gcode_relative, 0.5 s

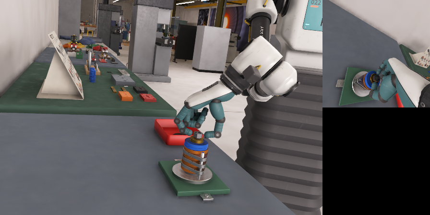R 507 -315 102, -1 2 -100, 1 -100 -2, 15, tips 18 26 106, 18 67 108, 6 43 74, -10 41 65, -22 39 59. Base. Camera 1173 -292 333, -95 -17 -25, -20 97 11

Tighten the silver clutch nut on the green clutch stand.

G91 G1 X1.7 Y-1.7 Z-0.2 A-0.4 B-1.0 C59.2 S14.6
